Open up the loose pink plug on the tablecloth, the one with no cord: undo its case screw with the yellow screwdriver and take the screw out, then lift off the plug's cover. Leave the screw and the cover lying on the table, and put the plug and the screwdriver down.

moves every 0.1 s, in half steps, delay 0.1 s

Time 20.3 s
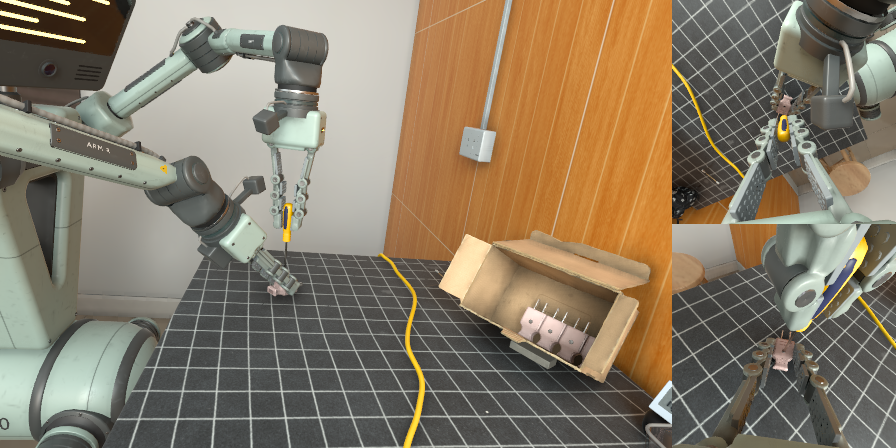C516 R487572407549571551572499431028e418501305 L488545408500600500400500507014e436481475

L502512500500380500500e480478480
L502510500500380500500e485484485
L502510500502380500500e492492490
L502510500500382500500e500500498
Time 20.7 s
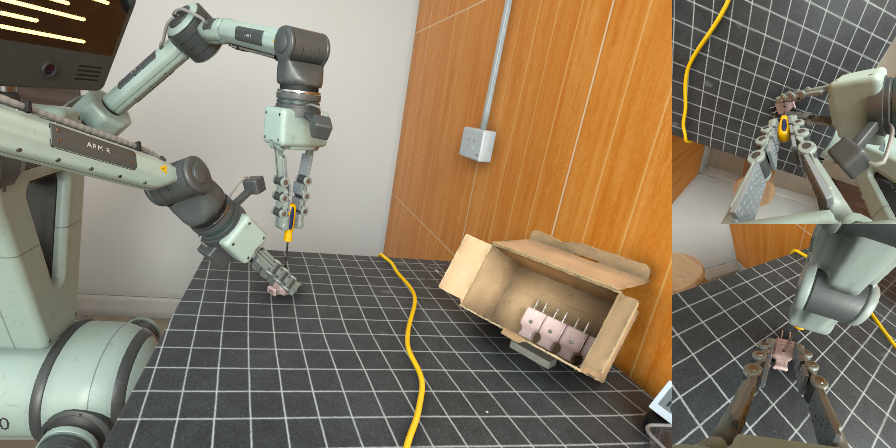C516 R487572407549571551572499431028e418501305 L489545408500600499432500426014e432477471

L502510502500380500500e502502502
L502510502500380500500e500500502
L500510502500380500500e500498502
L500512502500382500500e498498502
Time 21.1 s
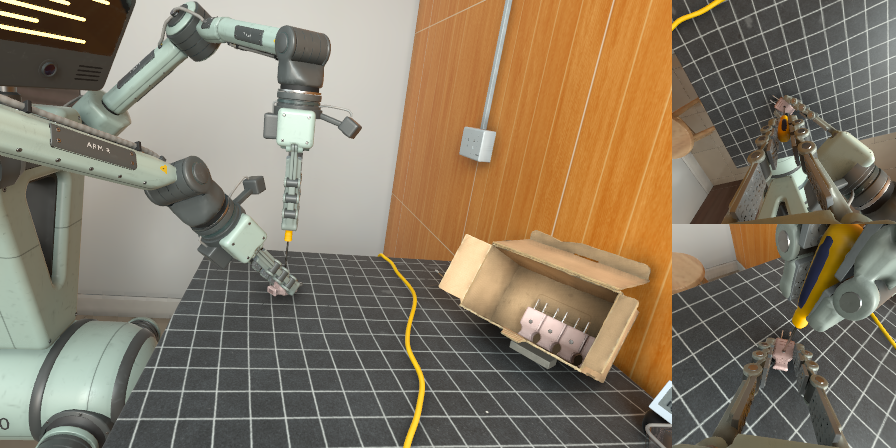C516 R487572407549571551572499431028e418501305 L489545408500600500515500401014e432476471

L500512502500382500500e496496499
L498512500500380500500e498498500
L498512500500380500500e500500500
L498512500500380500500e496496497
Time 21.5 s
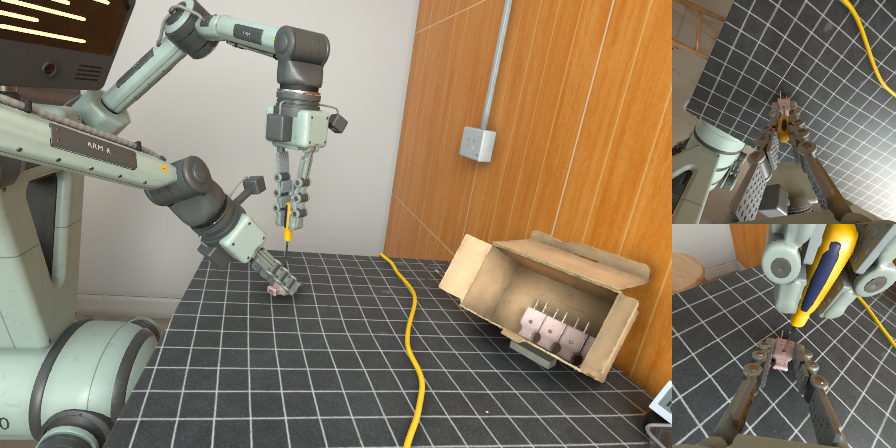C516 R487572407549571551572499431028e418501305 L488545409500600500586500450014e431476471

L498512500500384500500
L498510498500400500500
L500510498500424500500
L500504498500456500500
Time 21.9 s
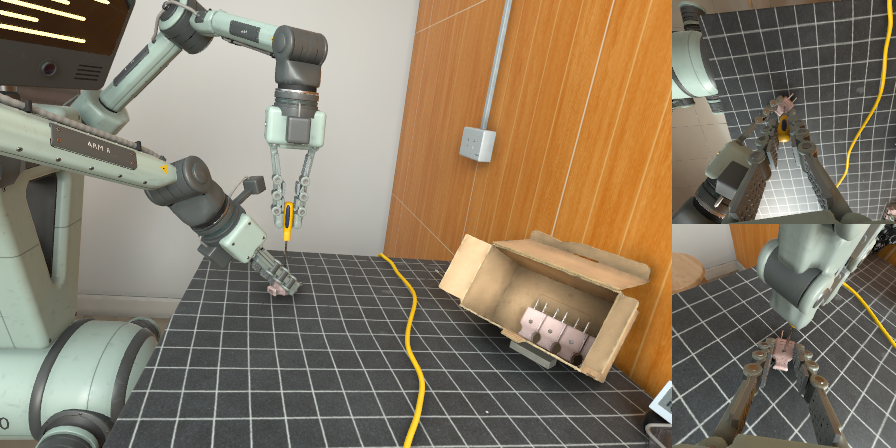C516 R487572407549571551572499431028e418501305 L488545409500600500597500523014e429473469

L500498498500488500500
L500494498500524500500
L502492500500556500500
L504494501500586500500
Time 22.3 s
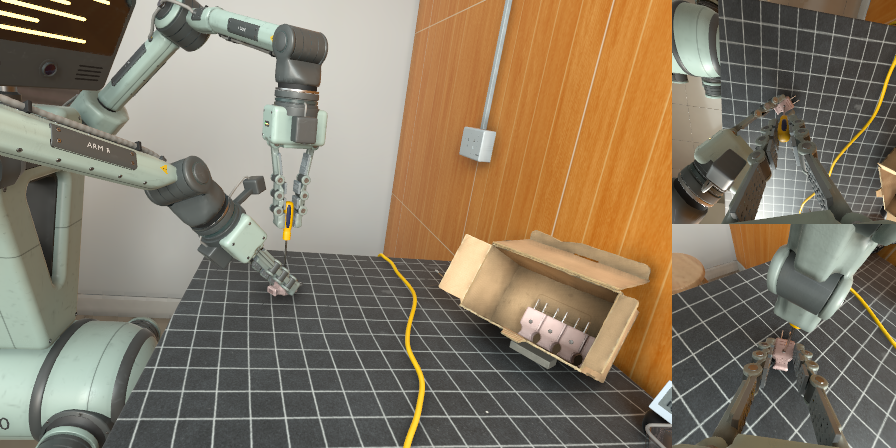C516 R487572407549571551572500431028e418501305 L488545409500600500591500541014e428473468

L504498501500606500500
L502500500500616500500
L502502500500618500500
L502502498500616500500e518520514
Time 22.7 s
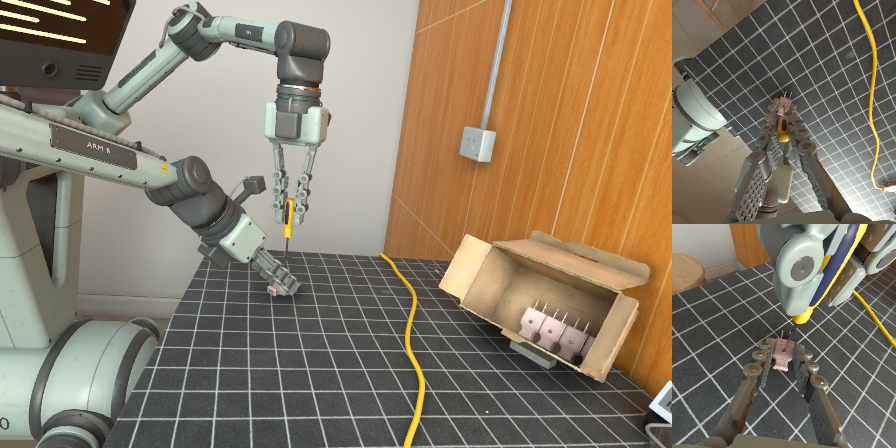C516 R487572407549571551572500431028e418501305 L488544409500600500594500467014e433477473

L502500498500616500500
L503500496498618500500
L500502498500618500500
L500502498500618500500
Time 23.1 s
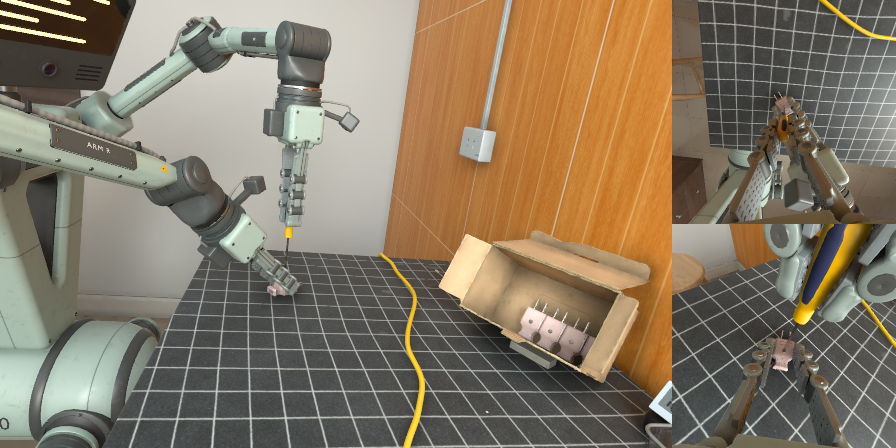C516 R487572407549571551572500431028e418501305 L489544408500600500544500410014e437482476

L499500496500618500500
L501500496500618500500e511518506
L498500498500618500500e505510503
L498500498500618500500
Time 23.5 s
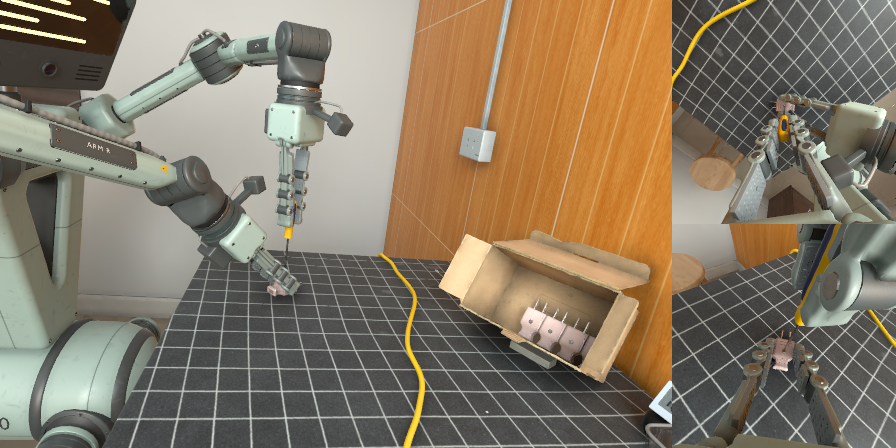C516 R487572407549571551572500431028e418501305 L489544408500600500447500415014e441487478

L498502500500618500500
L498502500500618500500e511518506
L498500500500618500500
L498500500500618500500
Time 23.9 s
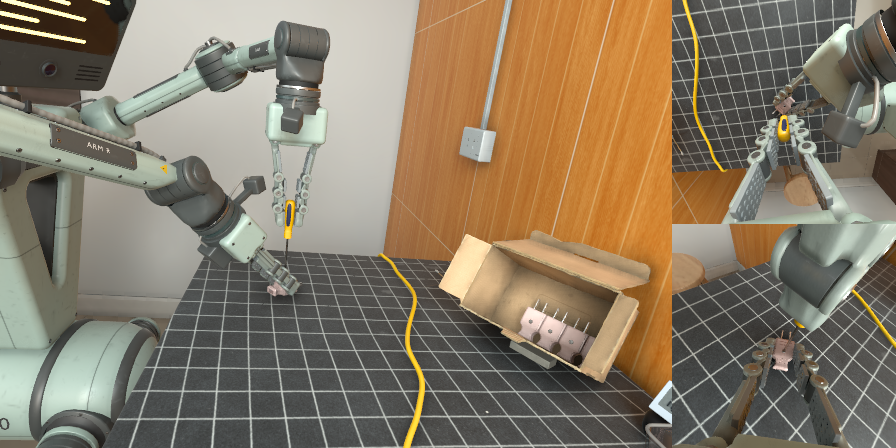C516 R487572407549571551572500431028e418501305 L488544408500600500401500488014e443491479

L498502502500618500500
L498502502500618500500
L498500502500618500500e507514504
L498500502500618500500
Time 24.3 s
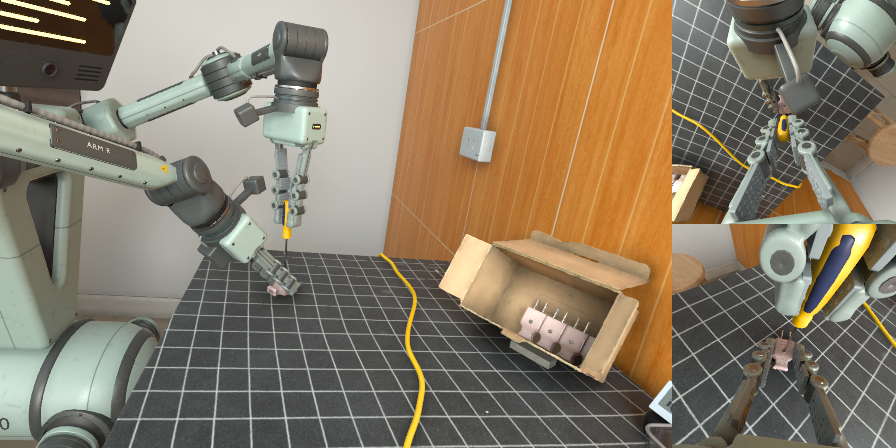C516 R487572407549571551572500431028e418501305 L488544408500600500428500570014e445496481

L500500502500618500500
L502502502500618500500
L501500504500616498500
L500500502500598498500
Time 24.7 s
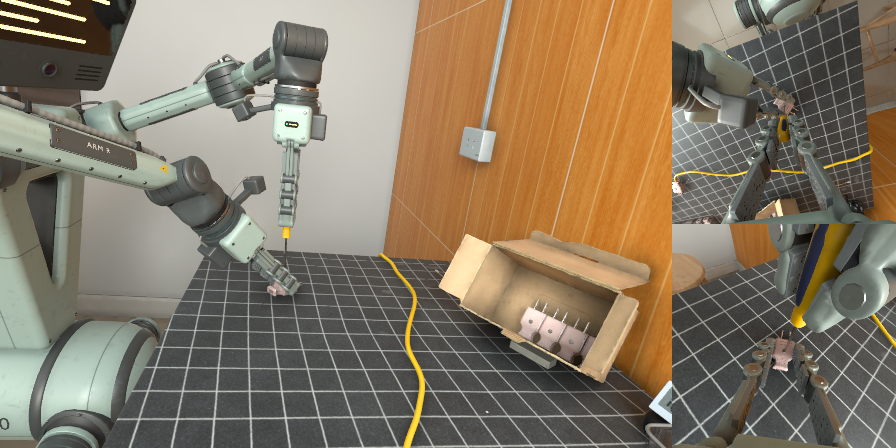C516 R487572407549571551572500431028e418501305 L488544408500600499510501599014e447499481

L500500502502576500500
L502502500502542500500
L500500498500514500500
L500500500
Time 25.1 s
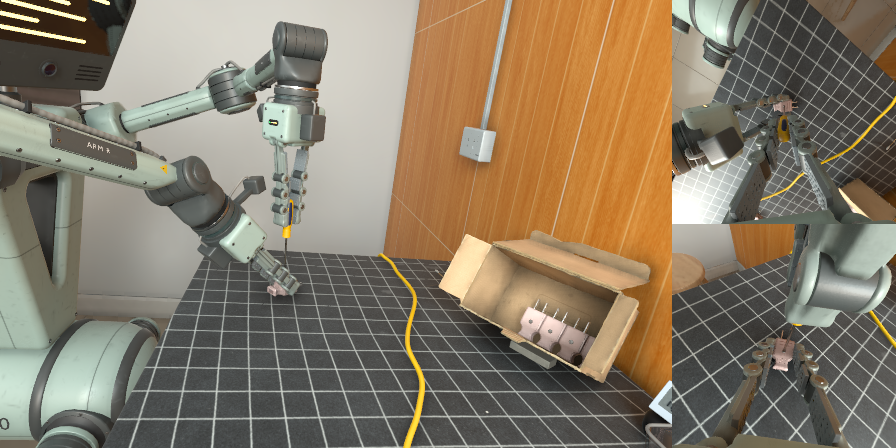C516 R487572407549571551572500431028e418501305 L488544409500600500562500578014e448502481

L500500500
hold
L500502500e498494502
L500506500
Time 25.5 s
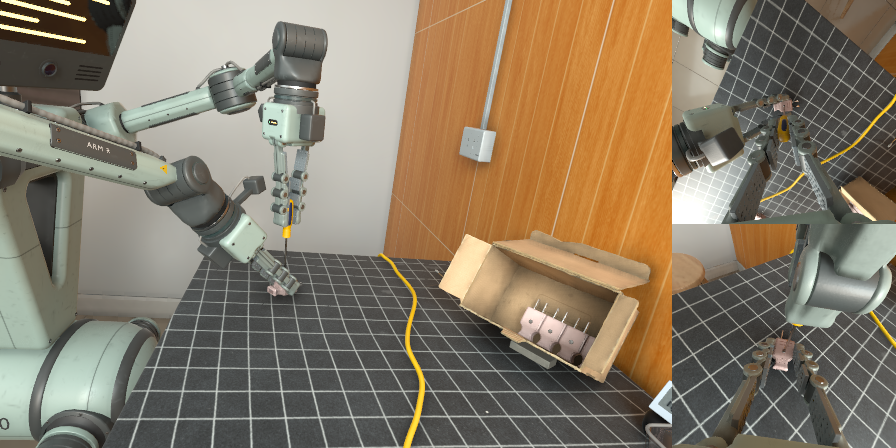C516 R487572407549571551572500431028e418501305 L488544409500600500563500578014e448502482

L500506500
L502508502
L502510502
L500510500
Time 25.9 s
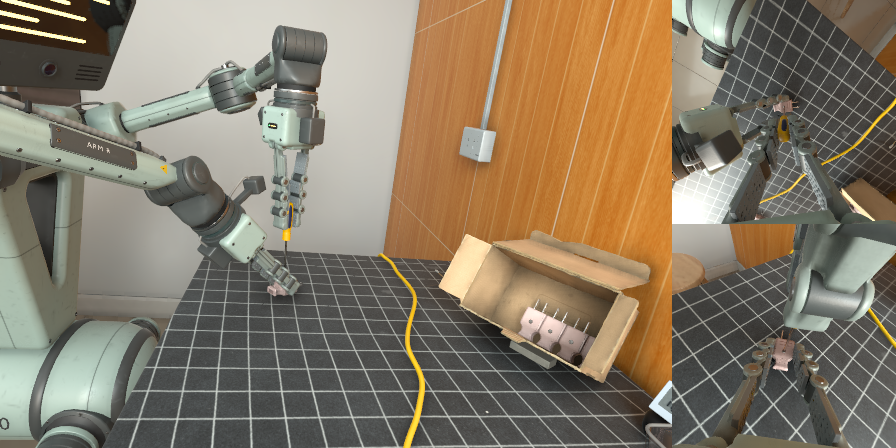C516 R487572407549571551572500431028e418501305 L488545409500600500563500578014e448502482

hold
hold
L500512500500474502500
L500512498500442502500
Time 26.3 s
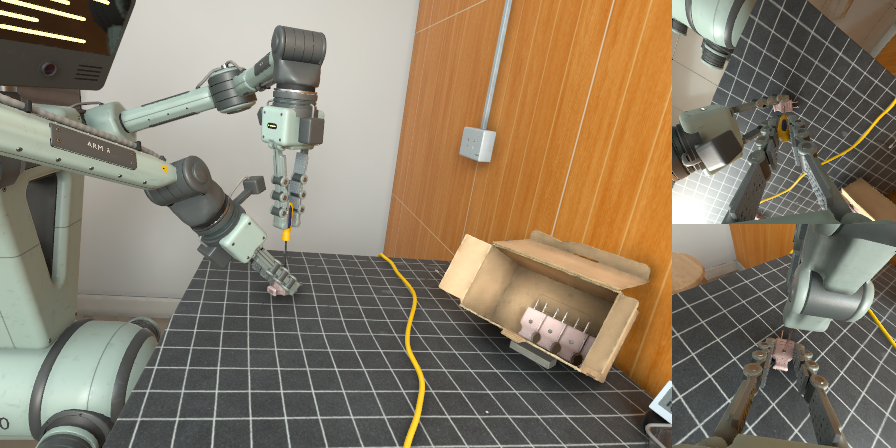C516 R487572407549571551572499431028e418501305 L488545409500600500563500578014e448502482

L500510498500412502500
L501510496500392500500
L501510496500384500500e492484498
L501510496500380500500e493482496
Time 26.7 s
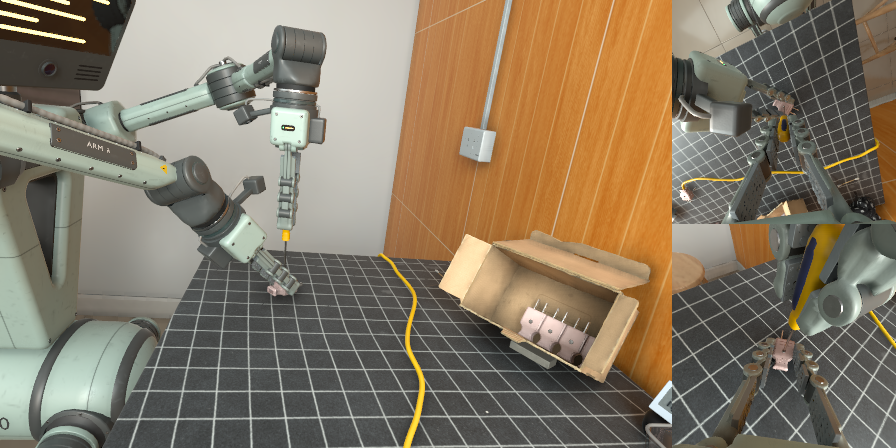C516 R487572407549571551572499431028e418501305 L487545408500600500507500600014e447500482

L503510496500380502500e493484496
L503510496500380502500e493484496
L503510496500380500500e493484496
L503510496500380500500e491484496
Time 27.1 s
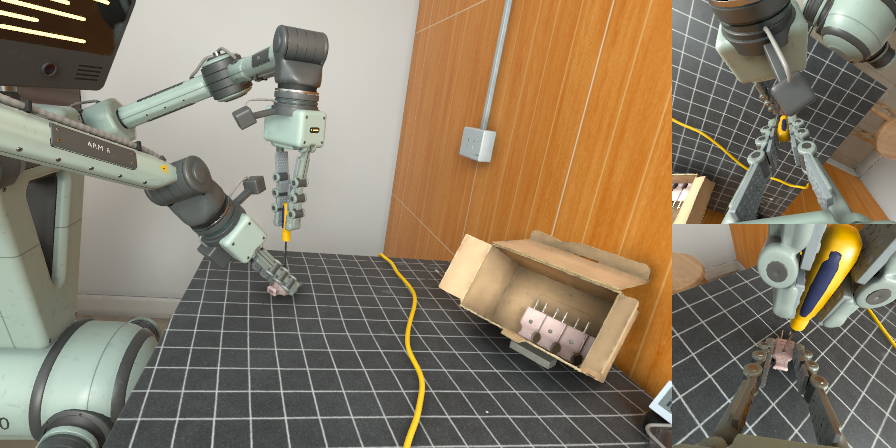C516 R487572407549571551572499431028e418501305 L488545408500600500427500568014e445496481

L504510499500382500500e491484494
L504510499500382500500e491482496
L504510499500380500500e489480494
L504510501500380500500
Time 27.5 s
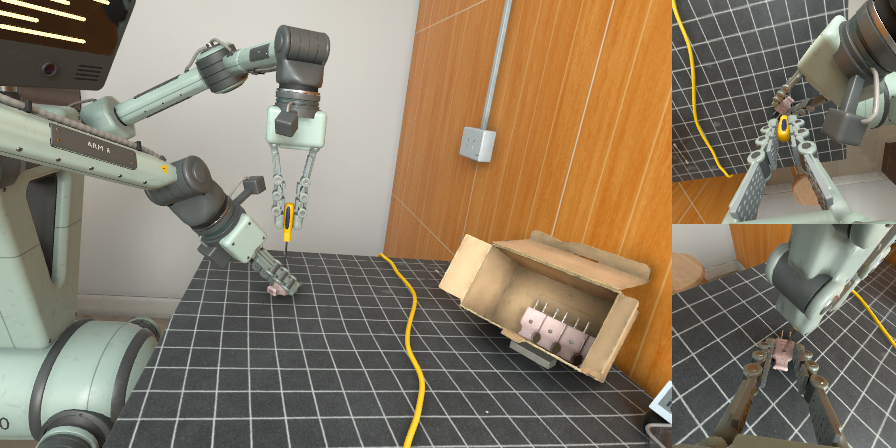C516 R487572407549571551572499431028e418501305 L488545408500600500401500485014e443491480

L504510501500380500500
L504510501500380500500
L502510500502380500500
L502510502502382498500e482474490
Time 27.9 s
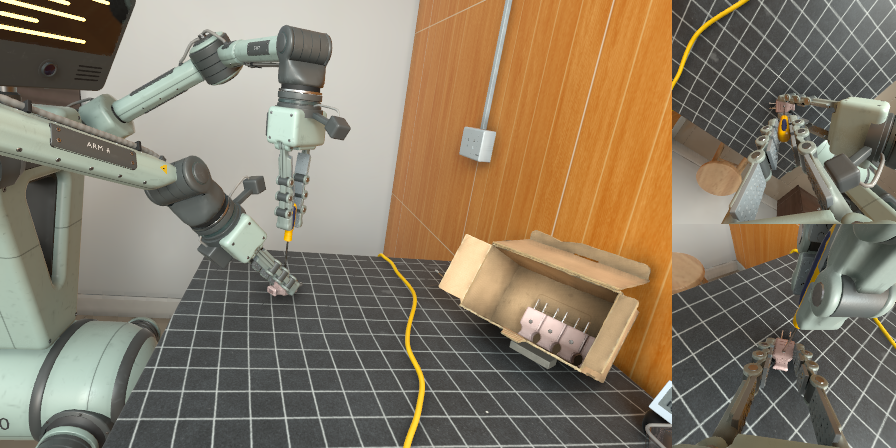C516 R487572407549571551572499431028e418501305 L489545408499600499450499413014e441487478

L502510502500382498500e480470490
L502510502500380500500e480474488
L500510502502380500500e481476484
L500510502502380500500e479476482
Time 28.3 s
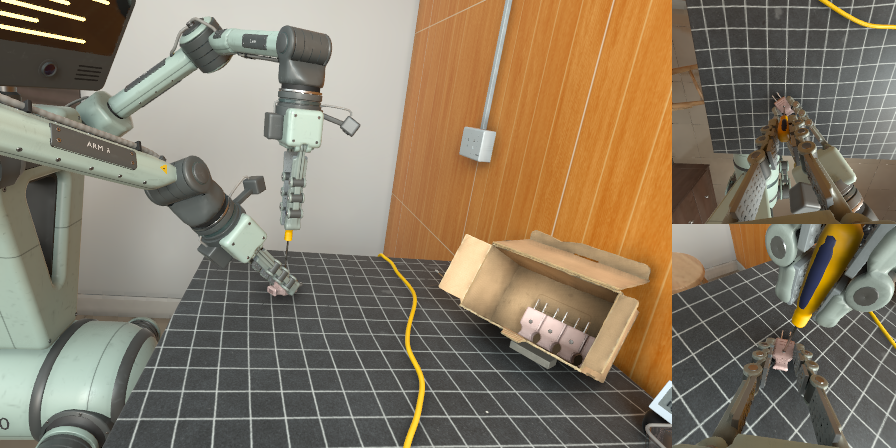C516 R487572407549571551572499431028e418501305 L489545409500600499536499407014e436481476

L498510502502380500500
L498510502502380500500
L498510500502380500500
L498510500502384500500
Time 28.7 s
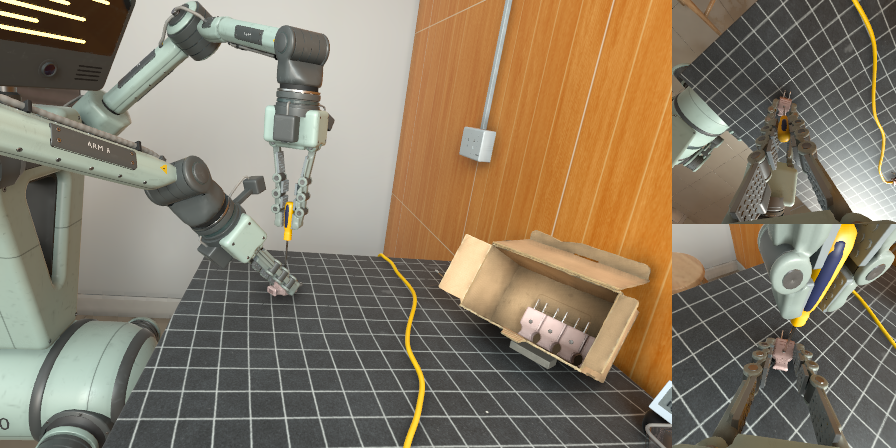C516 R487572407549571551572499431028e418501305 L488545409500600499598500481014e432476473

L498510498502400500500
L498510498502424500500
L498504500500456500500
L500496500500488500500
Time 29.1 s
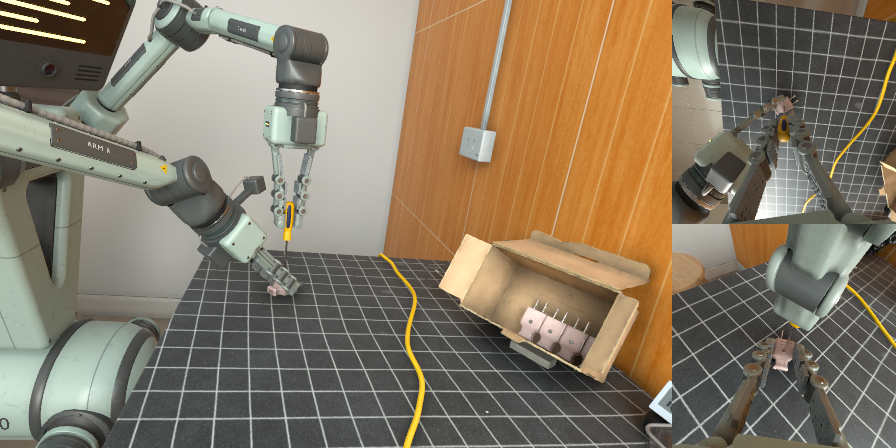C516 R487572407549571551572499431028e418501305 L488545409500600500591500542014e428473468

L502494500500524500500
L502492500500556500500e507504507
L502496500500586500500e522518523
L502500498500606500500
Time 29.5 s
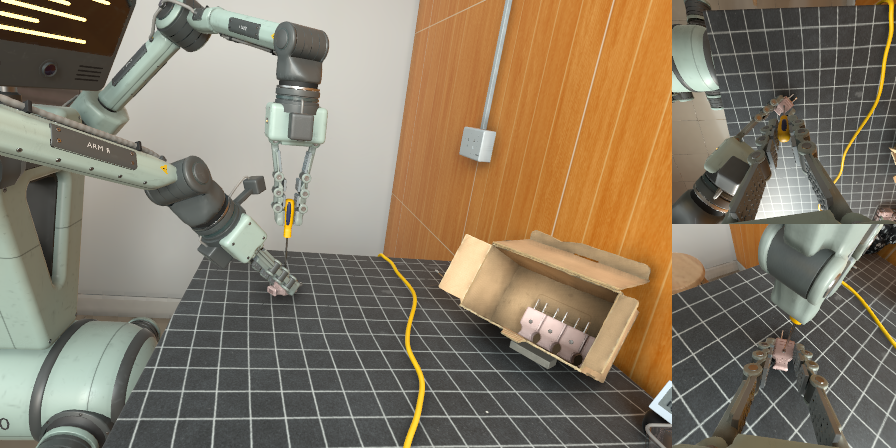C516 R487572407549571551572500431028e418501305 L488544409500600499596500529014e428473469

L504502501500614500500
L502500498500618498500
L502500498500618498500
L502500498500618500500
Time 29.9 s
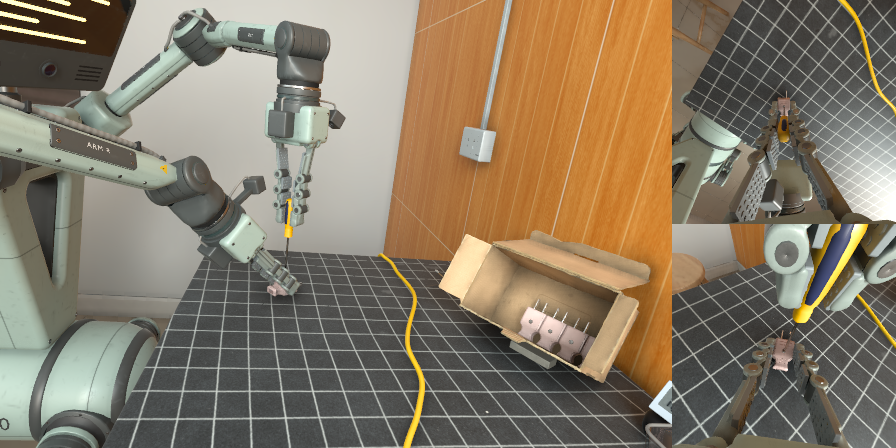C516 R487572407549571551572500431028e418501305 L489544409500600500585500447014e434478474

L503500496500616500500
L501502496500618500500
L500502498500618500500
L500502498500618500500
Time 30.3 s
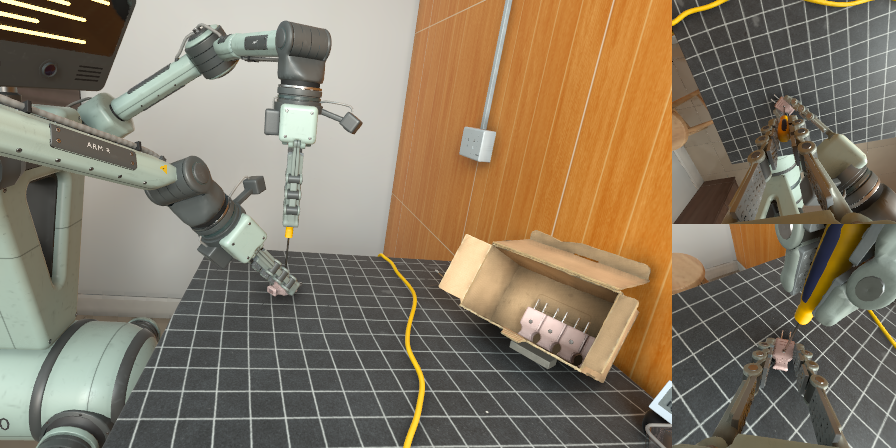C516 R487572407549571551572500431028e418501305 L489544408500600500501500400014e439484477

L498500498500618500500e510512502
L498500498500618500500
L498500498500618500500
L498502498500618500500
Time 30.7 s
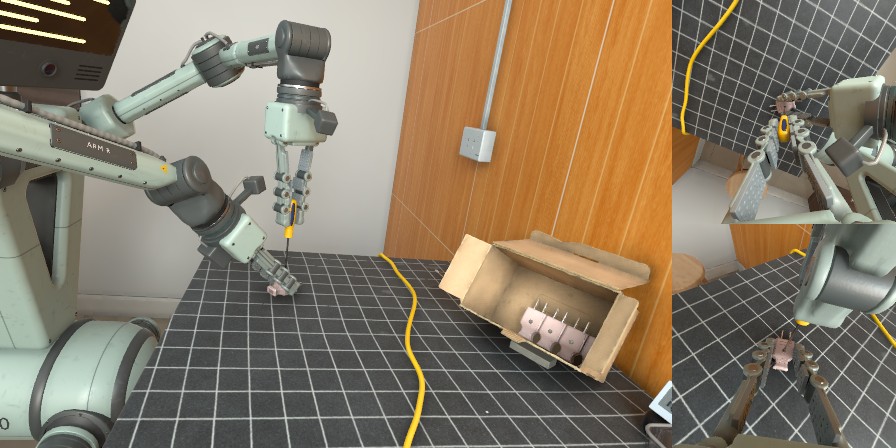C516 R487572407549571551572500431028e418501305 L489544408500600500422500437014e441488479

L498500498500618500500e509516504
L496500499500618500500
L496500499500618500500
L498502502500618500500
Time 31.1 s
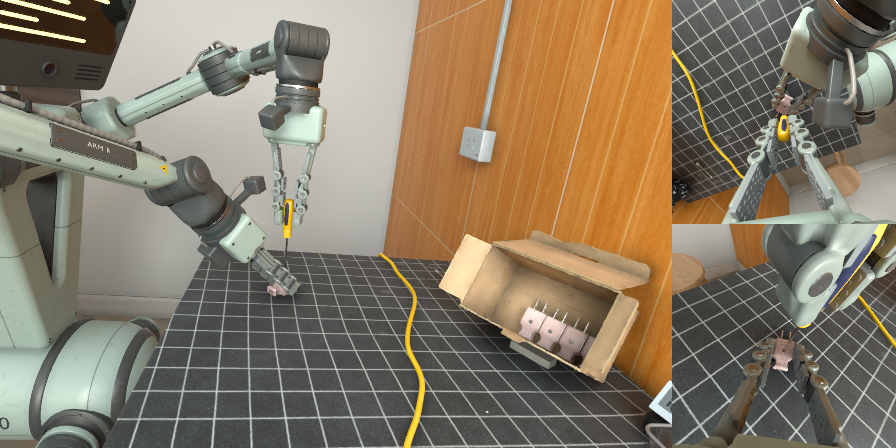C516 R487572407549571551572500431028e418501305 L488544407500600500402500522014e444493480

L498502502500618500500
L498500502500618500500
L500500502500618500500e506514501
L499500504500618500500
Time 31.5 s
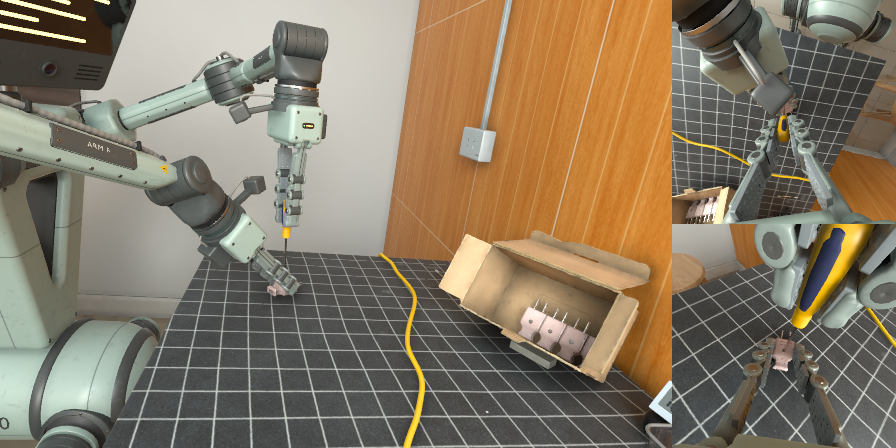C516 R487572407549571551572500431028e418501305 L488544408500600500446500584014e446498481

L499502504500618498500
L500502502500614498500
L502500502500598500500
L502500502500576500500
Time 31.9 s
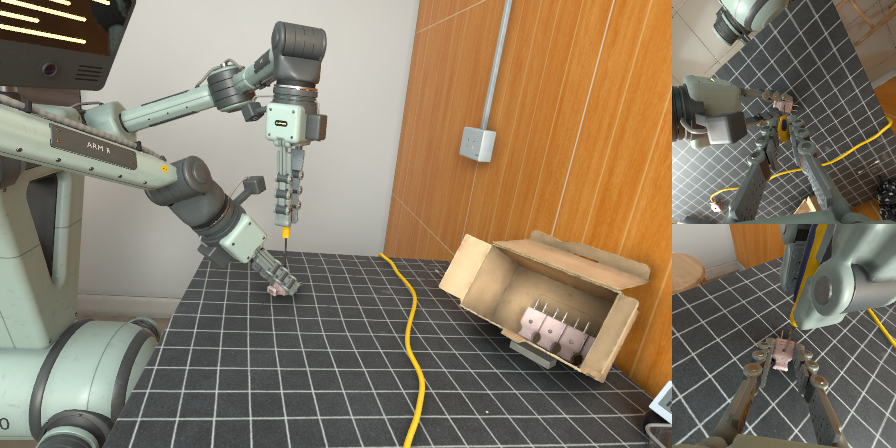C516 R487572407549571551572500431028e418501305 L487544409500600500540500592014e448501482

L502500500500542500500
L500500500502514500500
hold
L500500500500500500500
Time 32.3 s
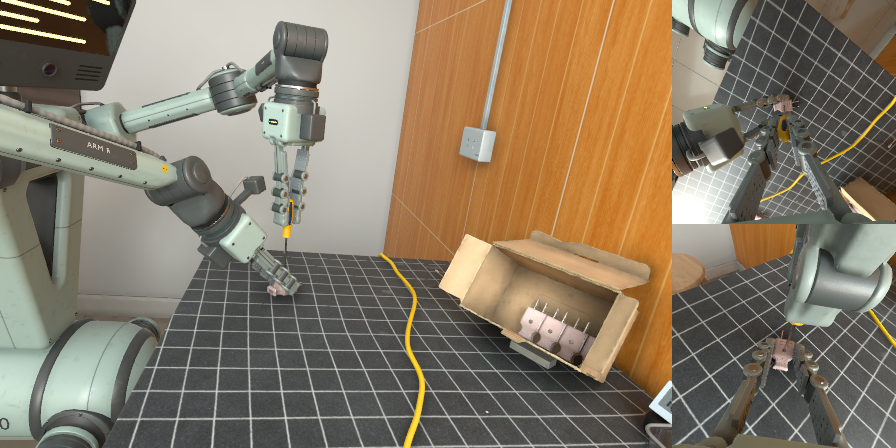C516 R487572407549571551572500431028e418501305 L488544409500600500563500578014e448502482

hold
L502504500
L502506500
L500506500
L500508500
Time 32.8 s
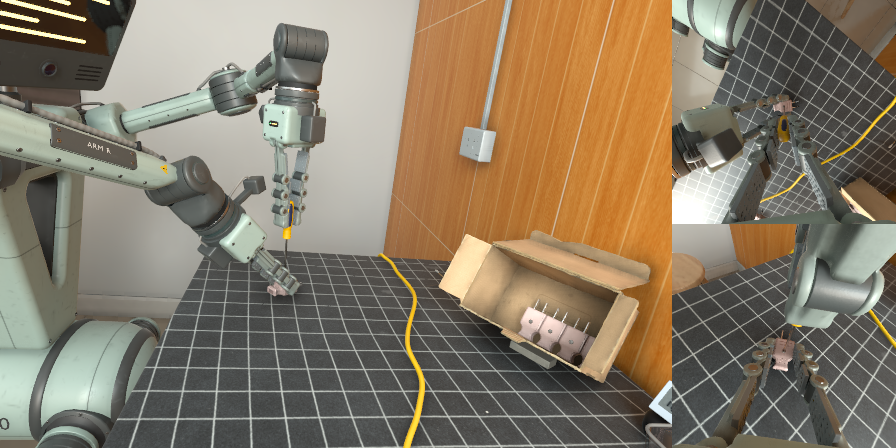C516 R487572407549571551572500431028e418501305 L488545409500600500563500578014e448503482

L500510500
L500510500
hold
L502512498500500500500
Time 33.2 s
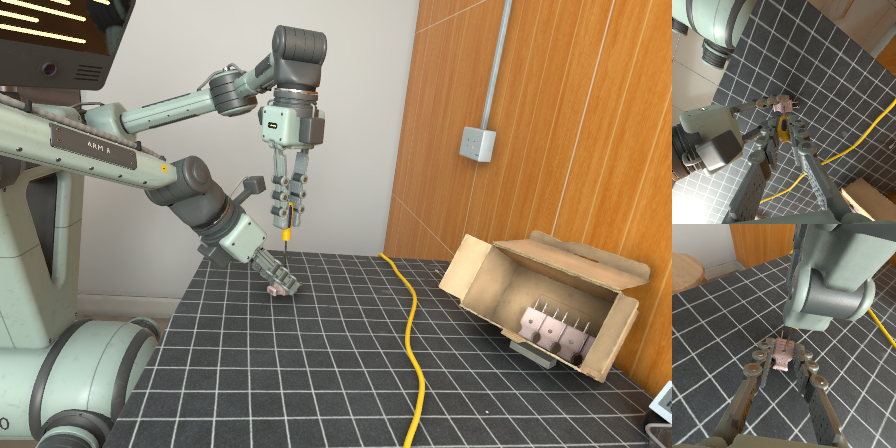C516 R487572407549571551572499431028e418501305 L488545409500600500563500578014e449503482

hold
hold
L500512498500474500500e497494504
L500512498500442500500
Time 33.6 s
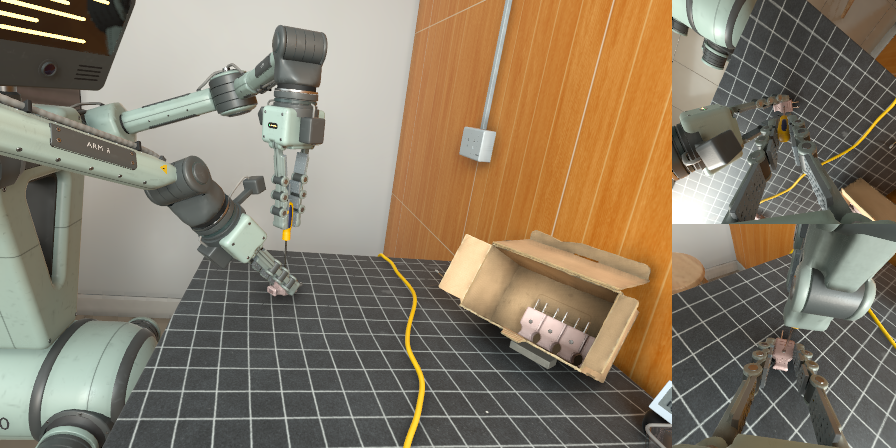C516 R487572407549571551572499431028e418501305 L488545409500600500561500579014e449503482

L500510498500412500500
L501510496500392500500
L503510496500384500500
L503510496500382500500
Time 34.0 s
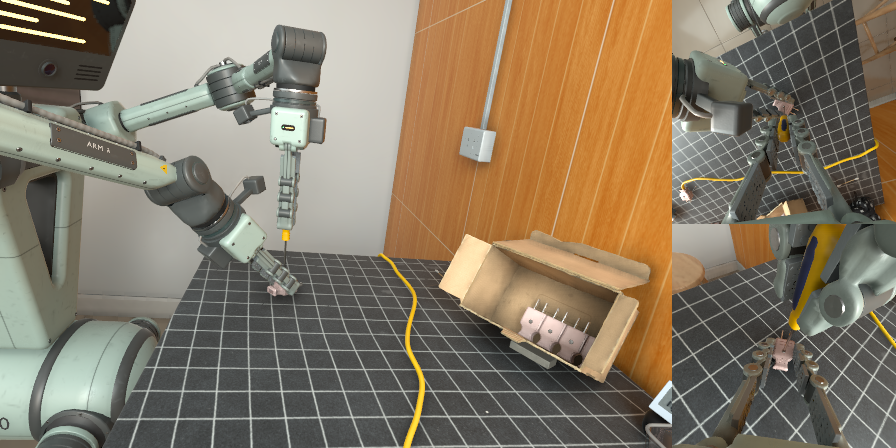C516 R487572407549571551572499431028e418501305 L487545408500600500507500600014e447500482

L503510496500380500500e489482502
L503510496500380500500
L504510499500380500500
L504510499500380500500
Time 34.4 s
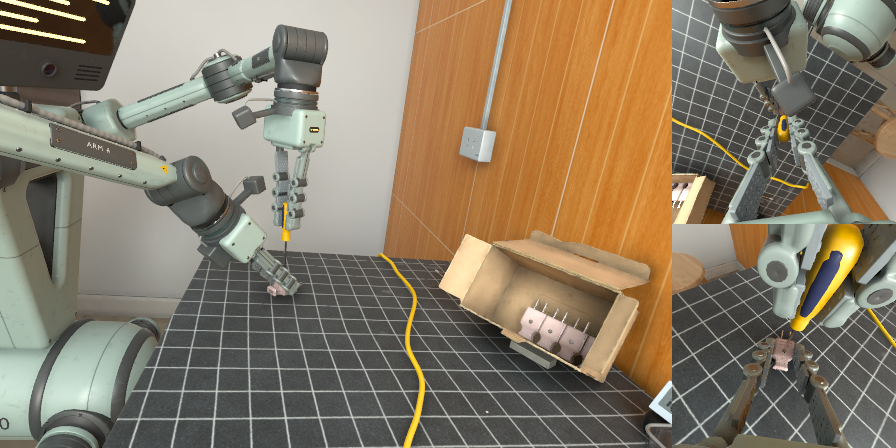C516 R487572407549571551572499431028e418501305 L488545408500600500420500560014e446496481

L504510499500380500500
L504510499500380500500e489478496
L504510501500380498500
L502510500502380498500
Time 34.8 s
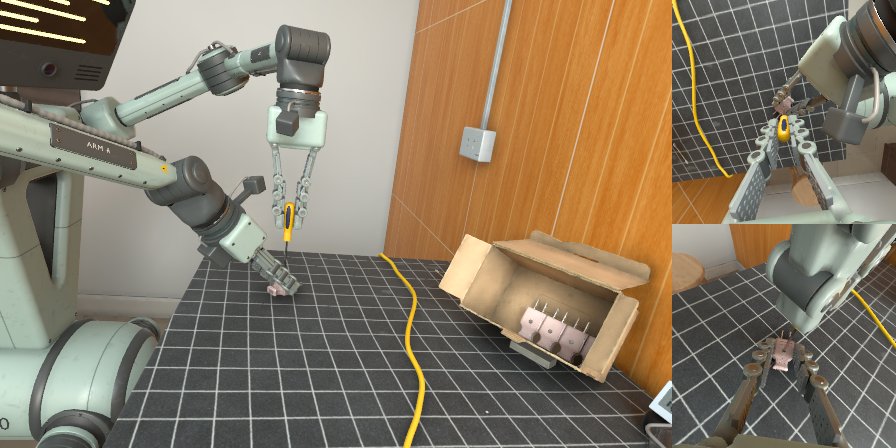C516 R487572407549571551572499431028e418501305 L488545408499600499401499485014e444492480

L504510501502380500500
L504510501500382500500
L502510502500382500500e485476495
L502510502500380500500e482472490
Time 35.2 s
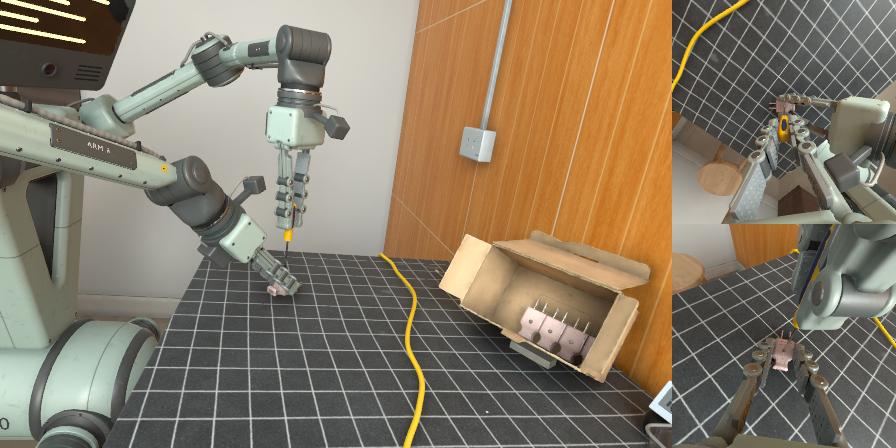C516 R487572407549571551572499431028e418501305 L489545408500600499460499408014e441488479

L502510502502380500500
L500510502502380500500
L500510502502380500500
L498510502502380500500
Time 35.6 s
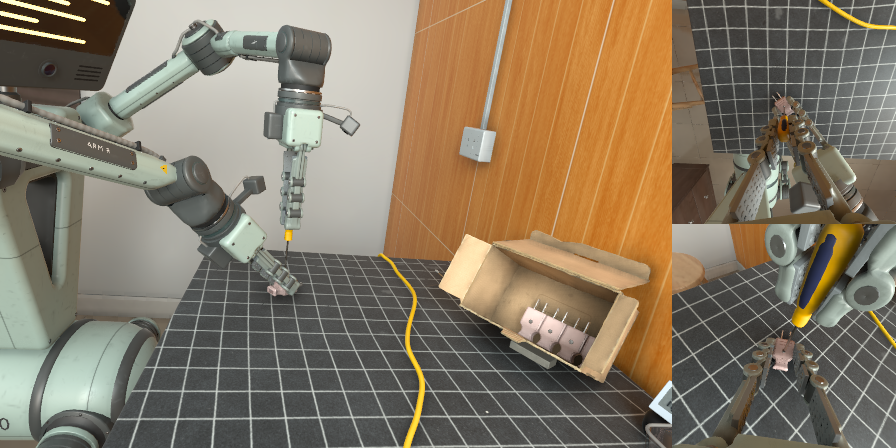C516 R487572407549571551572499431028e418501305 L489545409500600499537499407014e437483477

L498510500502382500500
L498510500502382500500e476474477
L498510500500380500500e473472474
L498510500500384500500
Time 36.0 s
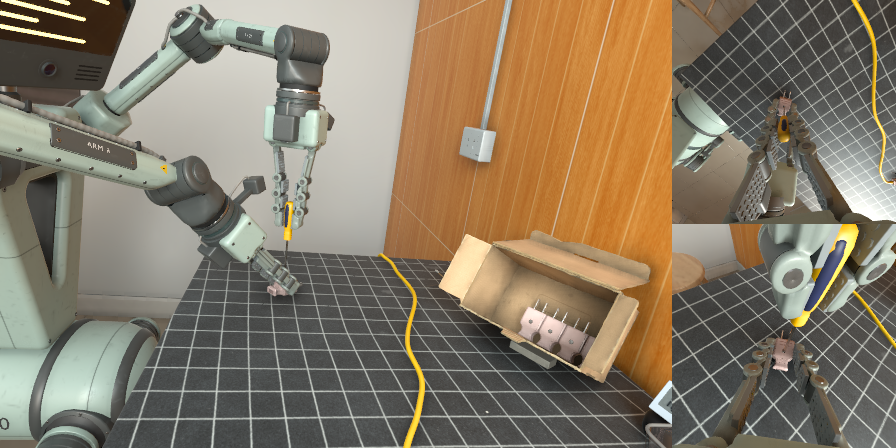C516 R487572407549571551572499431028e418501305 L488545409500600499598500481014e433477473

L498510498502400500500
L498510498502422500500
L500504498500456500500
L500496500500490500500
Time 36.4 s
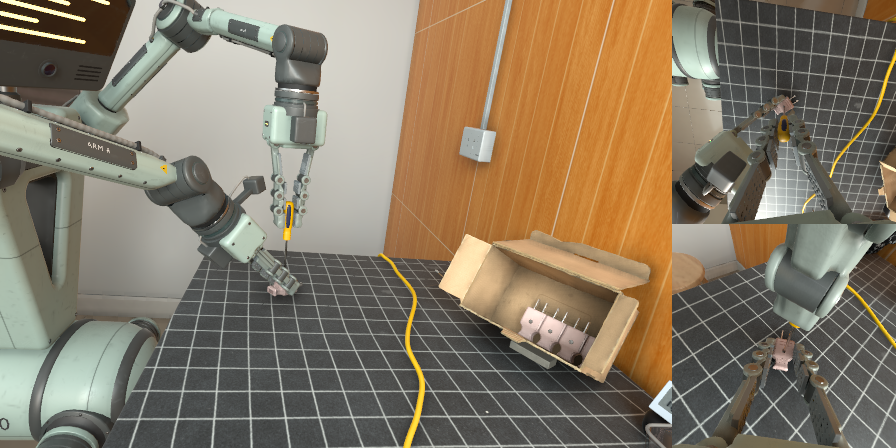C516 R487572407549571551572499431028e418501305 L488545409500600500590500543014e428473469

L500494498500524500500
L500492498500554500500
L502498500500584500500
L504500501500608500500
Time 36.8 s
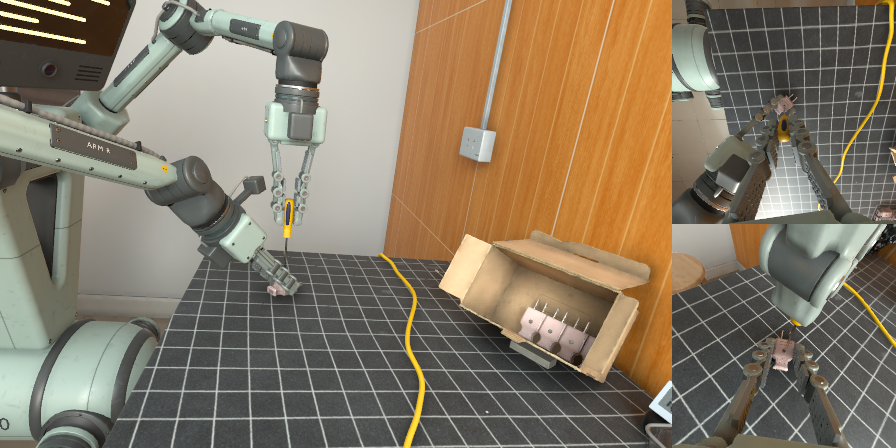C516 R487572407549571551572500431028e418501305 L488544409500600500596500529014e429474470

L504500501500616500500
L502500498500616500500e519518516
L502500498500618500500
L502502498500618498500
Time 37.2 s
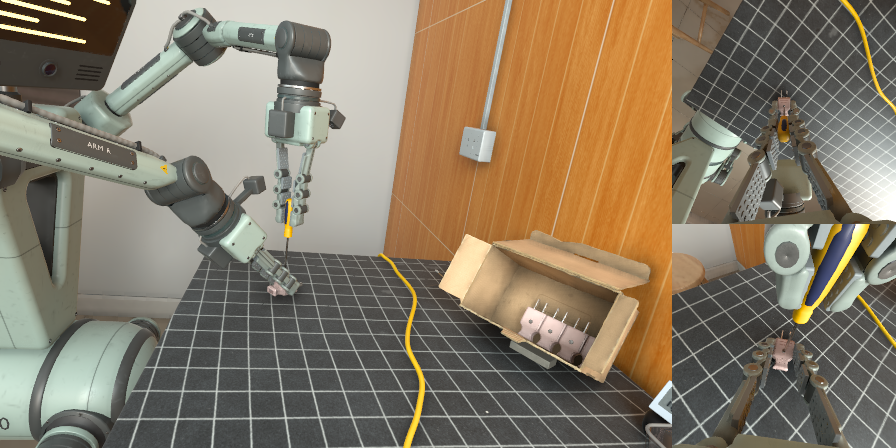C516 R487572407549571551572500431028e418501305 L489544409500600500579500438014e434478474

L502502498498618500500
L500500498500618500500
L500500498500618500500
L499502496500618500500e513520505
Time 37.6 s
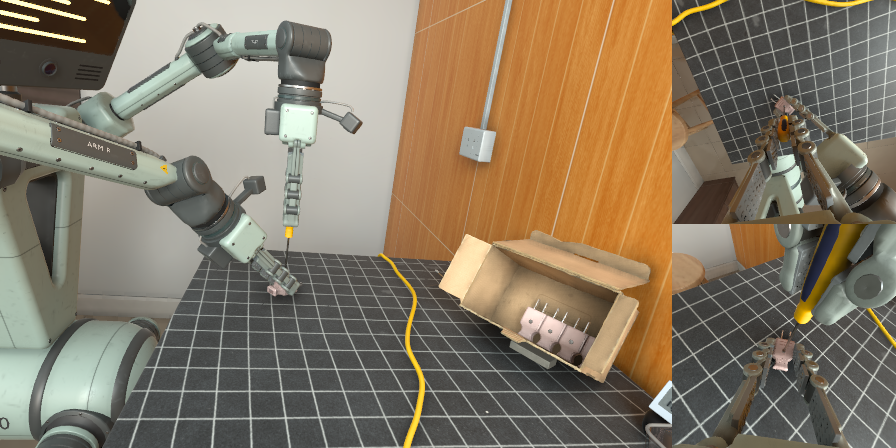C516 R487572407549571551572500431028e418501305 L489544408500600500512499401014e438484477

L500502498500618500500
L498500498500618498500
L498500498500618500500
L498500500500618500500
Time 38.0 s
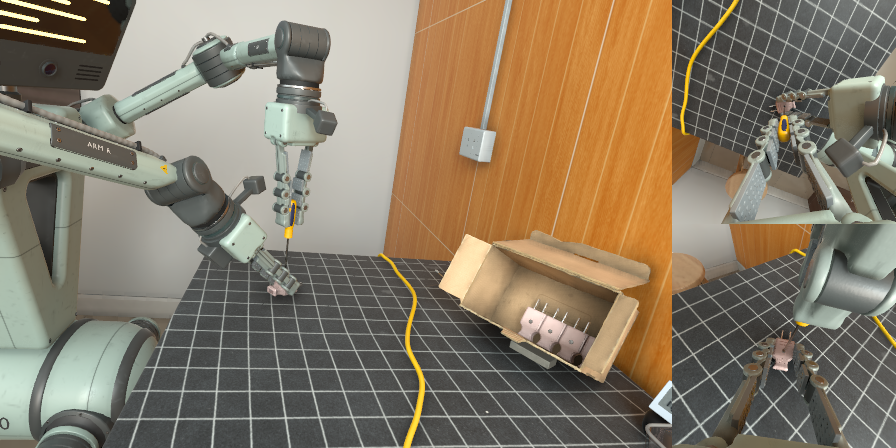C516 R487572407549571551572500431028e418501305 L489544408500600500422500437014e442489479

L498502500500618500500
L498500500500618500500e507516504
L498502500500618500500
L498500500500618500500
